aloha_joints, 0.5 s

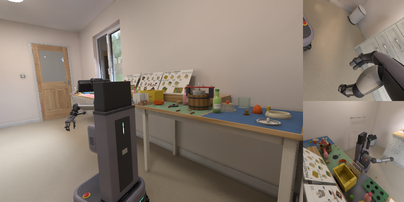R joints 116 35 76 83 -37 -75 -63, 480 -20 596, 0 0 -100, -26 97 0, 47, tips 13 9 104, 20 69 105, 6 69 105, -8 34 55. Torso joints 270. Base. Camera -779 632 998, 53 -84 -15, -85 -53 -3
[2.021, 0.618, 1.319, 1.443, -0.644, -1.315, -1.094, 0.58, 0.013, 0.009, 0.104, 0.020, 0.069, 0.105, 0.006, 0.069, 0.105, -0.008, 0.034, 0.055, 0.270, 0.000, 0.000, 0.000]

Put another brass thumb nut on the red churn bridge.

[2.009, 0.626, 1.309, 1.460, -0.652, -1.295, -1.102, 0.59, 0.013, 0.009, 0.104, 0.020, 0.069, 0.105, 0.006, 0.069, 0.105, -0.008, 0.034, 0.055, 0.221, 0.000, 0.000, 0.000]
